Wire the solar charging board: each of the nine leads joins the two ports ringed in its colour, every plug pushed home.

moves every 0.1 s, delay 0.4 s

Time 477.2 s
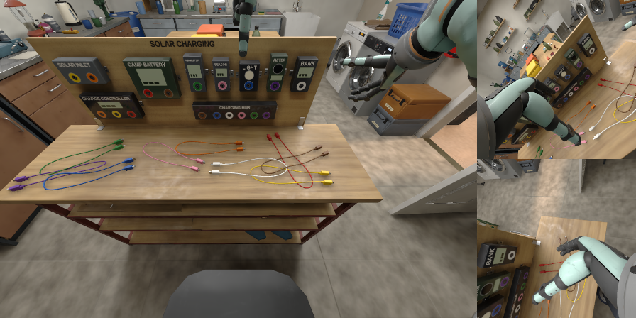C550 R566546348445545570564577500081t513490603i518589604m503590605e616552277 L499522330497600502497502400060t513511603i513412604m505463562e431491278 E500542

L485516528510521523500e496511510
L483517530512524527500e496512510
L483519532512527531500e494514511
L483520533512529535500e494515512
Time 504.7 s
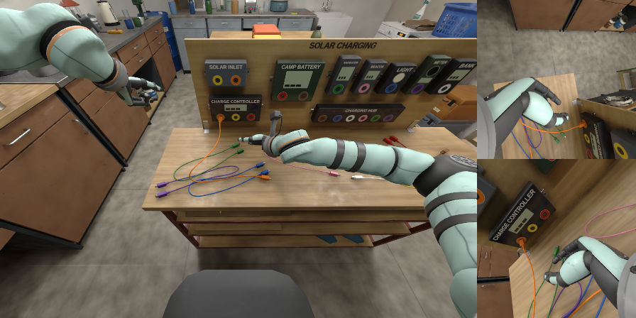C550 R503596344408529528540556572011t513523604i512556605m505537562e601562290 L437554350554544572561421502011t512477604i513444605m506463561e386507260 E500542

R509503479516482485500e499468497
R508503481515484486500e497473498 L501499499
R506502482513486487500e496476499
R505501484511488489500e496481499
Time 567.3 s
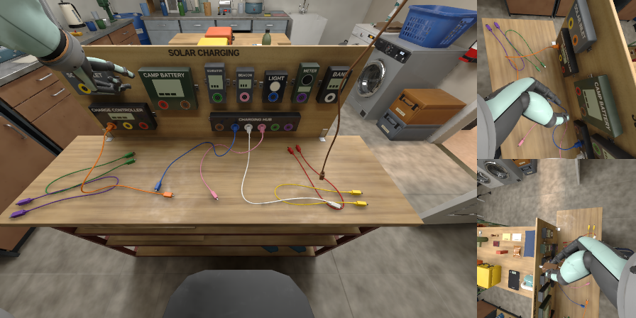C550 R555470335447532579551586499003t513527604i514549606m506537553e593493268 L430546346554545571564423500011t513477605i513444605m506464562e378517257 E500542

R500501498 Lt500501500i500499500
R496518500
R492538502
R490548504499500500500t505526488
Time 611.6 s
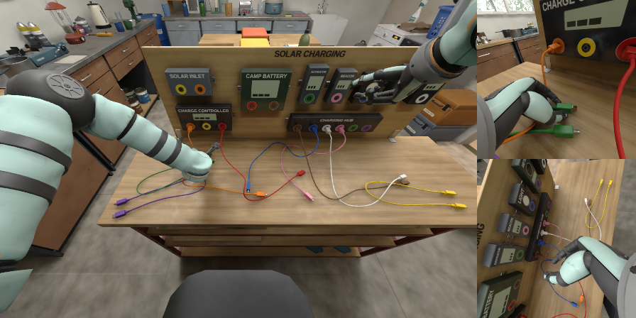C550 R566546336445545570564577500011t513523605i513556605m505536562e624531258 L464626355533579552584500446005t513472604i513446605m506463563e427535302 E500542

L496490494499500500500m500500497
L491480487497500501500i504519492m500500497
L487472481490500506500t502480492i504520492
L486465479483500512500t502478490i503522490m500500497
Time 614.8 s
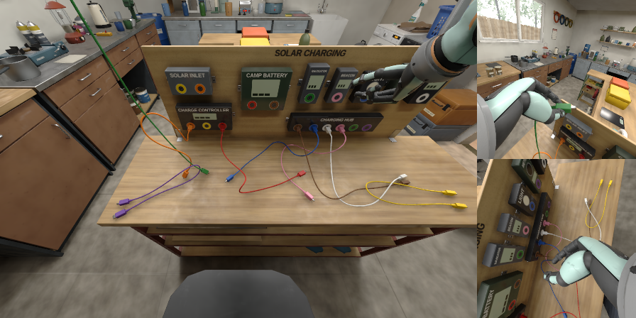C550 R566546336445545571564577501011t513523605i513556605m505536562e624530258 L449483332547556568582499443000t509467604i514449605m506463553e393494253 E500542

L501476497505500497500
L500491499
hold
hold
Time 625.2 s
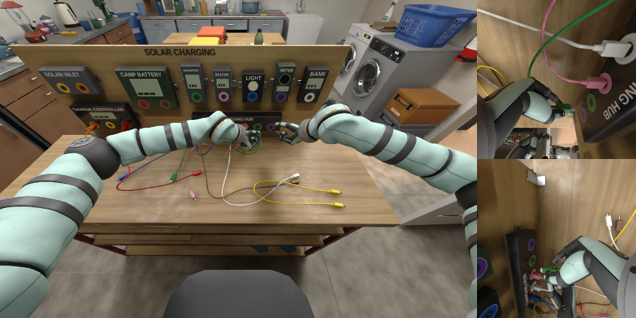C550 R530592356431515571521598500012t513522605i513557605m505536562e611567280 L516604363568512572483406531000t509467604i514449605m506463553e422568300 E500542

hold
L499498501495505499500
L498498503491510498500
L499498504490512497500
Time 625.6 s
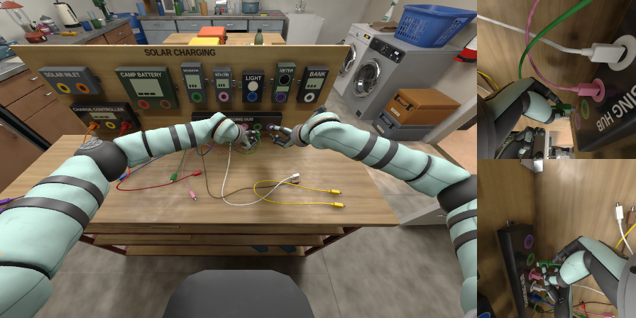C550 R527596358430512570517598500012t513522605i513557605m505536562e609571281 L516607366568511572484406530000t509467604i514449605m506463553e424569300 E500542

R499499499 L499498503491511497500
L499497501495507498500
L500497499
hold
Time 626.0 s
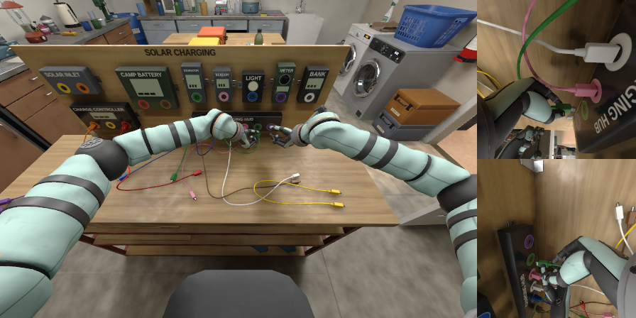C550 R527596358430512570518598500012t513522605i513557605m505536562e609571281 L516607368575516564485409540000t509467604i514449605m506463553e426569301 E500542

hold
hold
R497501504 L499498501500501500500
R495504510 L499498503
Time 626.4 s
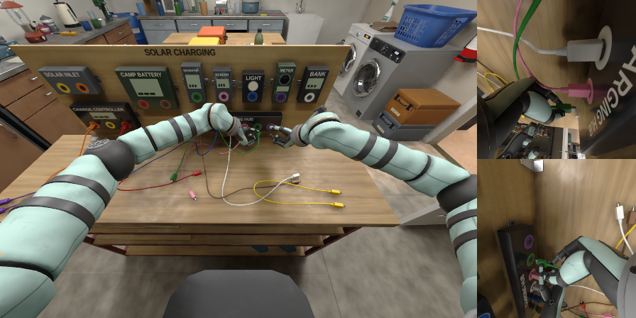C550 R527596358430512570518598500012t513522605i513557605m505536562e609571281 L516607368580518557487413547000t509467604i514449605m506463553e428569301 E500542

R494506512 L500498504
R494506510 L500498504
R495508507 L499498504
R497510505 L499498504
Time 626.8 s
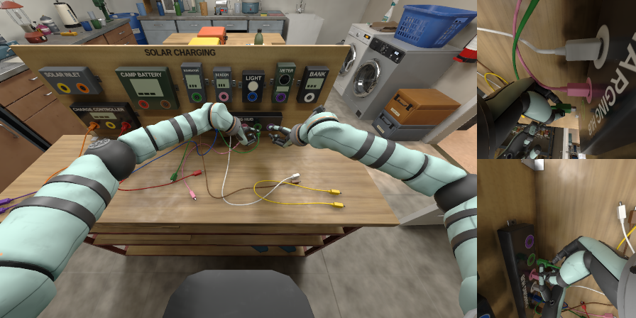C550 R526597359430512570518598500012t513522605i513557605m505536562e608572282 L516606369581518556487413547000t509467604i514449605m506463553e429569301 E500542

R499512502 L500498504
R499513500 L500498504
R500508499 L500498503
L500498502
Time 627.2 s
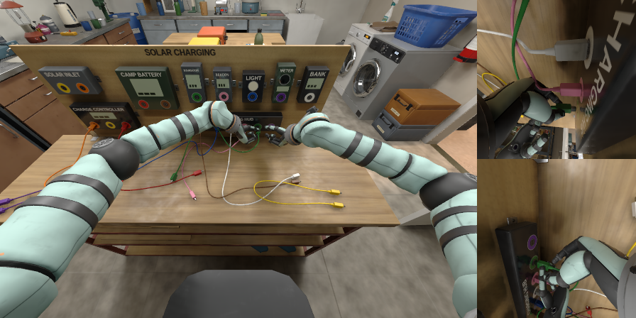C550 R524602364430512570518598500012t513522605i513557605m505536562e604575284 L516606371581518556487413547000t509467604i514449605m506463553e431569302 E500542

hold
hold
hold
hold
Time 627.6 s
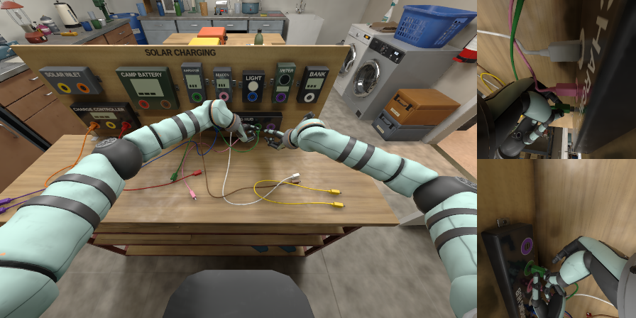C550 R524606364430512570518598500012t513522605i513557605m505536562e604577284 L516606373581518556487413547000t508466603i514449605m506463553e433569302 E500542

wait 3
R493500502t500506500i500495500
R486501504
R483502505i500495500 L500498501t509478489m500499499
R484502505t499505500i500494500
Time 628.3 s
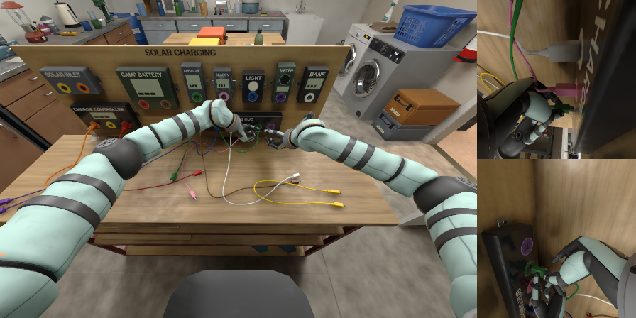C550 R524606364430512570518598500012t513522605i513557605m505536562e604577284 L516606373581518556487413547000t507466603i514449605m506463553e433569302 E500542

R491500503t500505500i501494500
Rt500505500i501494500
Rt500505500i501493500
Ri500497500
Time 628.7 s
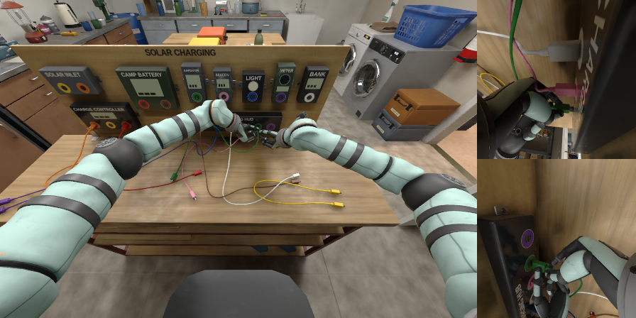C550 R518607367430512570518598500003t513528605i513551606m505536562e598578288 L516606373581518556487413547000t508466603i514449605m506462553e433569302 E500542

Rt500507498i501491497m500500499
Rt501515495i503484494m500500497
R500499502t502519492i504480491 L501498501
R500498505i503480492m500500497 L501497502
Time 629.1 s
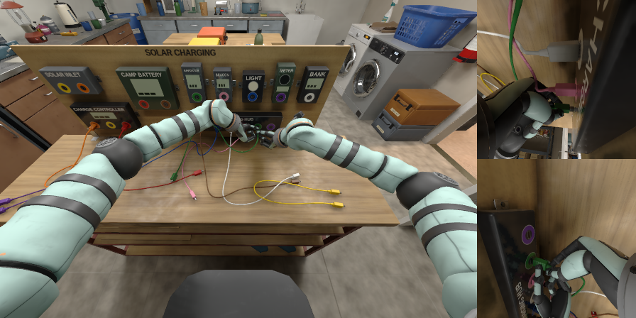C550 R517607367430512570518598500000t513531605i513547606m505536562e598578288 L516606373581518556487413547000t508466603i514449605m506462553e433569302 E500542

R501497507m500500497 L501497503
R501497508 L501497503
R500497509m500500497 L501498503
R499497510 L500498504
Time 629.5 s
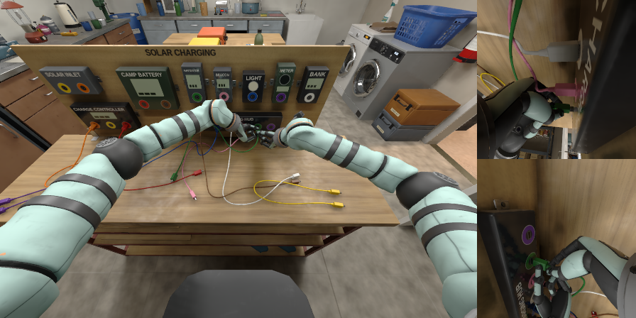C550 R518607367430513570518598500000t512533605i514546606m505536560e598578288 L516606373581518556487413547000t508466603i514449605m506462553e433569302 E500542

R499497512 L500498504
R499497513m500500498 L501498504
hold
R499497510
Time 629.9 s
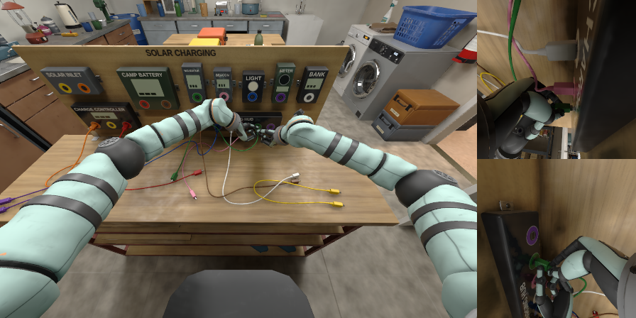C550 R518606370430513570518598500000t510532605i514546606m505536557e597578290 L516606374581518556487413547000t509467603i514449605m506462553e434569303 E500542

Rm500501498
hold
hold
R499499510
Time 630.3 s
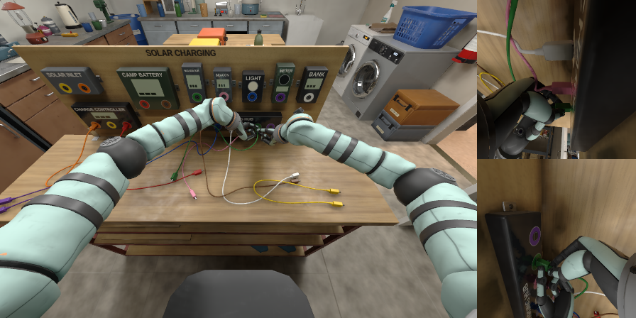C550 R518606371430513570518598499000t510533604i513547606m505536555e596577291 L516606375581519556487413547000t510466603i515449605m506462553e435569304 E500542

R500501510
hold
R499499511 L500498502500501500500
Lt507478490
hold
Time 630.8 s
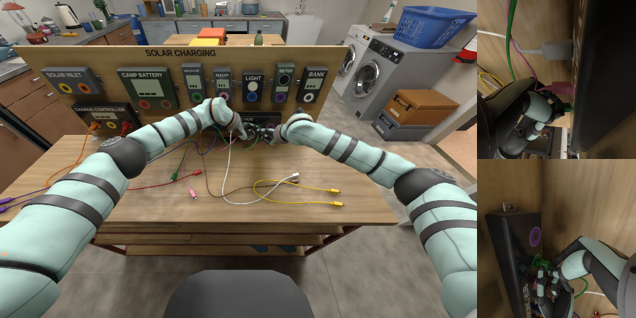C550 R518606371430513570518598499000t510533604i513547606m505537553e596577291 L516606376580519556487412547000t510466603i515449605m506462553e435569304 E500542

L499498501
hold
hold
R497499504t505516494i503483493 L500499500t504489496i501514495
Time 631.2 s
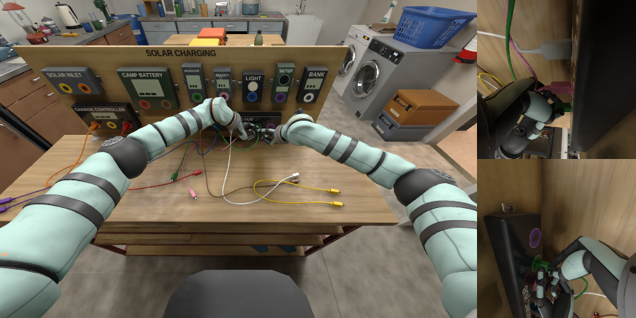C550 R518607371430513570518598499000t509533604i513546606m505537553e596577291 L516606376581519556488412546000t510465603i515448605m506462553e436568304 E500542

R497499498t504506498i501494497m500499504 L500499499t500500499i500501500
R497499498t503495500i499505499m500501506 Lt500501500i500499500
R499498499t502491500i498510499m500499509 L498498498t500501500i500499500
R508494498t502490500i499511499 L491494493t501502500i500498500
R519490494i499510500 L482490485t501503500i500498500
R525484481t501497500i500504500 L475484474t501509501i499496499m500501504
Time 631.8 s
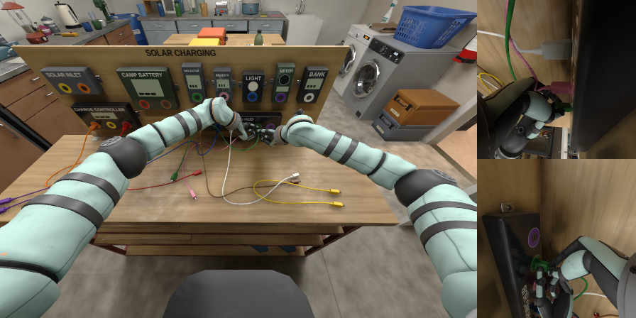C550 R518607370430513570518598500000t511531605i514546606m505537555e597578289 L516606375581519556488412547000t509467603i515446606m506462553e434568303 E500542

R526479467t500500499i500500501 L472481465501501501500t502509501m500502506
R527471464500500497500t500501500e531481478 L474482466502502505500t502508501i498499499m500501507
R528466468500500494500 L478486473504505511500i499502500m500500505
R528460476500500491500 L484491484507508518500t501503500m500500504
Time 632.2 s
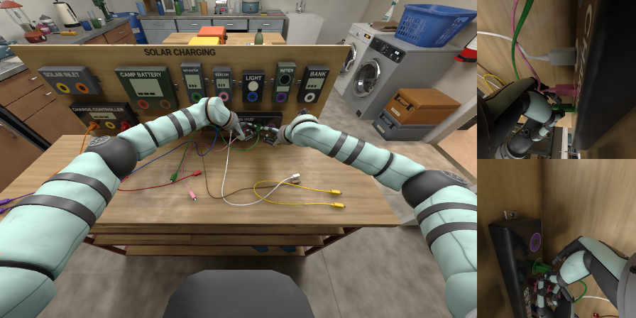C550 R522605368430513570518598500011t513523605i513556605m505536562e600576286 L512604371581518556488412547003t510468603i515442606m506462553e428567301 E500542

R528455482500500488500 L489495492510510524500
R527454484500499487500 L491496495511510526500t501501500
R527454483500499487500 L492496494511510526500
R527453482499500487500 L492496494511510526500
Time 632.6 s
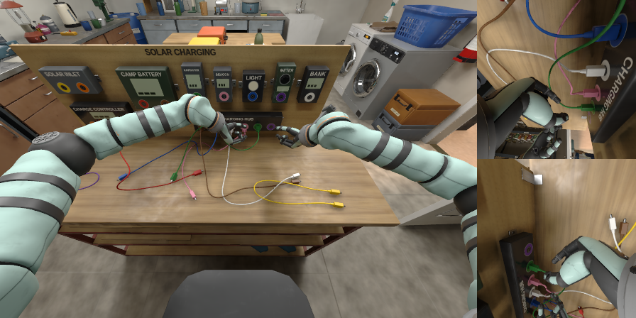C550 R535594355431515571522598500011t513523604i513556606m505536562e614567277 L502597359581523554496410543012t512477604i513441605m506464559e411560298 E500542

R526452483499500487500 L491496494511510526500i499500500
R526452483500500488500 L491496494511510526500
R526453483500500488500 L492496495511510526500
R526455484500500487500 L492497495511509525500m499500501
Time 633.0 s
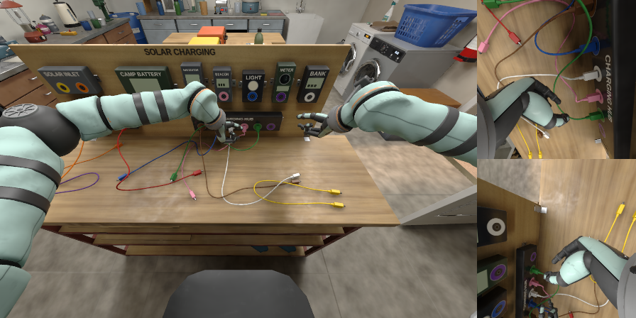C550 R549573347436529571542591500011t513523604i513556606m505536562e622545268 L497596355575547547540412523013t512479604i513443605m506464562e415543300 E500542

R523459486500500488500 L492497495510509524500
R513473491500500493500 L493497494509508522500
R504489496 L494498495509508521500
L494499496509507520500
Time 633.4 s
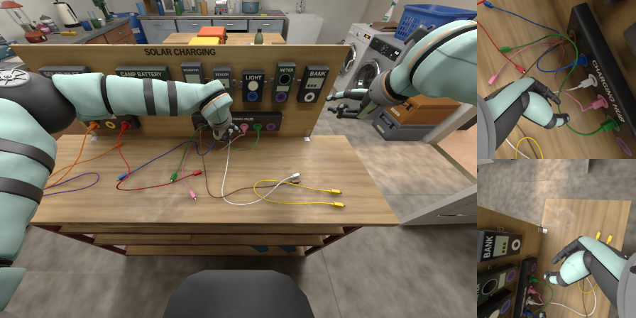C550 R559556341441539571556583500011t513523604i513556606m505536562e624536262 L494596354562563546570429504013t513479604i512443605m506464562e421534301 E500542

L494498496508507518500
L495498495507506517500
L495498495507506516500
L495498495507506516500
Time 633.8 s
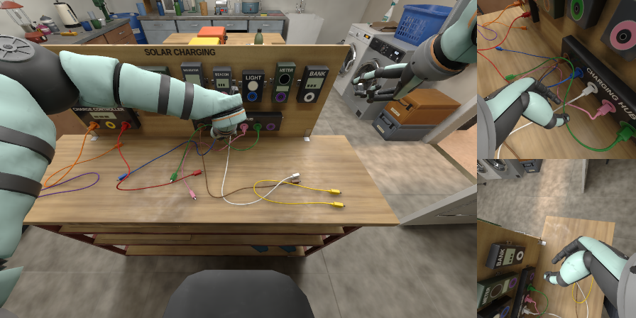C550 R566546337446545571564577500011t513523604i513556606m505536562e624530258 L490596352542576550590461482013t513479604i512443605m505464562e433523300 E500542

L494499496507506515500
L496499497504503509500
L498499498501501503500
hold
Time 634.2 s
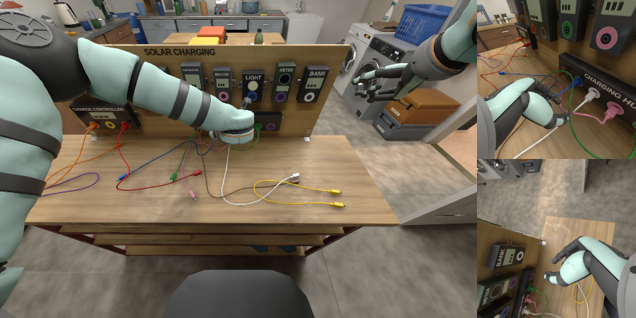C550 R566546337446545571564577500011t513523604i513556606m505536562e624530258 L488596351529579554595484472013t513479604i512443605m505464562e439519299 E500542

hold
L499498499
hold
hold
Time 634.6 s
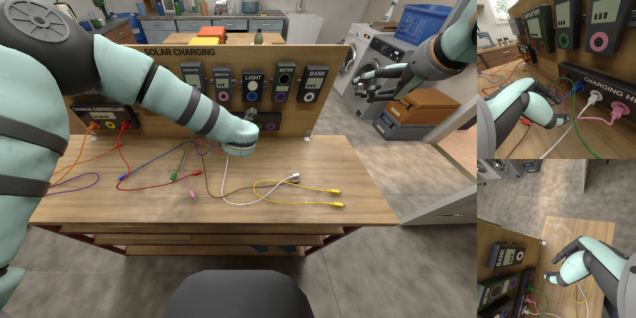C550 R566546337446545571564577500011t513523604i513556606m505536562e624530258 L486596350521579558594500466013t513479604i512443605m505464562e445517298 E500542

R498498498
hold
hold
hold
B500502500
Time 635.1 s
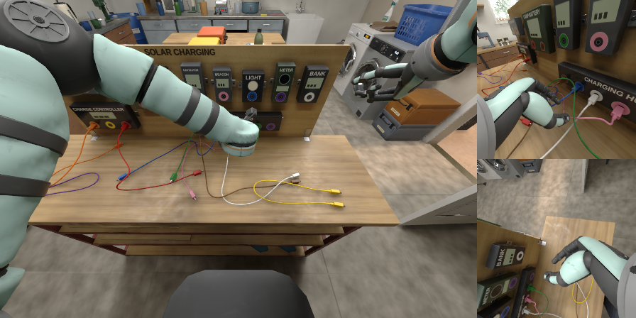C550 R566546337446545571564577500011t513523604i513556606m505536562e624530258 L486596350521579558594500466013t513479604i512443605m505464562e445517298 E500542

B500507500
B500515500
B500523500
L495499499 B500531500
B501539500
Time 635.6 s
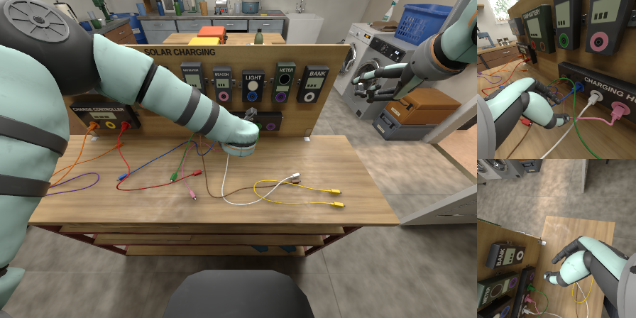C550 R566546337446545571564577500011t513523604i513556606m505536562e624530258 L486596350521579558594500466013t513479604i512443605m505464562e444517298 E500542

B501546500
B501551501
B500556501
B500560500
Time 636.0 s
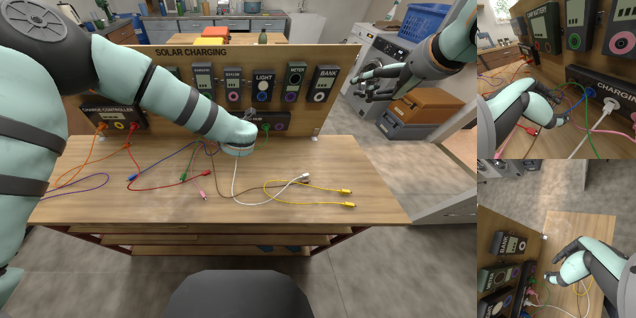C550 R565546337446545571564577500011t513523604i513556606m505536562e623530259 L485596350521579558594500466013t513479604i512443605m505464562e443517298 E500542

B501564500
B501568501
B501570501
B501570500
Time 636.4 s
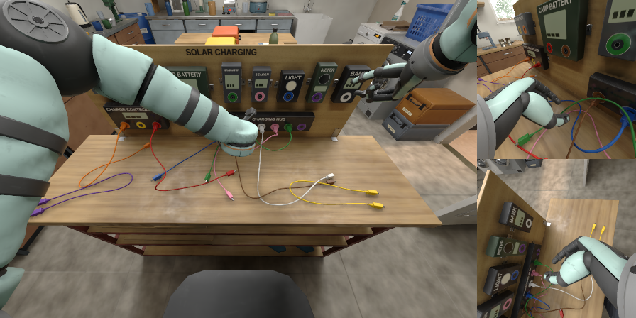C550 R565546337446545571564577500011t513523604i513556606m505536562e626530258 L486596350521579558594500466013t513479604i512443605m505464562e447517297 E500542

B501570500
B501570500
B500567501
B500564501
